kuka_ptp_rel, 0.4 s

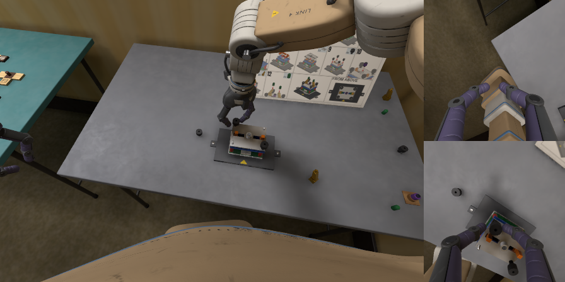R joints 98 -3 -128 68 -56 20 -122, 447 -109 110, 0 0 -100, 27 -96 0, 28, tips 0 -23 146, 0 22 147. L joints 127 64 -128 124 -78 10 -78, 302 401 216, -1 0 -100, 72 -69 0, 16, tips 0 17 146, 0 -16 146. Torso joints 523. Base. Head -5 60. Camera 87 -3 625, 50 -4 -87, -8 -100 0

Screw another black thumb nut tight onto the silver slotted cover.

R: PTP_REL {A1 3.56, A2 -2.13, A3 -7.80, A4 2.96, A5 8.58, A6 3.73, A7 -37.07}
R: GRIP(5.5)
R: SET_thumb({thumb_x 0.0, thumb_y 7.5, thumb_z 0.0})
R: SET_index({index_x 0.0, index_y -6.1, index_z 0.1})
L: PTP_REL {A1 0.07, A2 0.03, A3 0.02, A4 0.03, A5 -0.06, A6 0.05, A7 0.00}
L: GRIP(16.1)
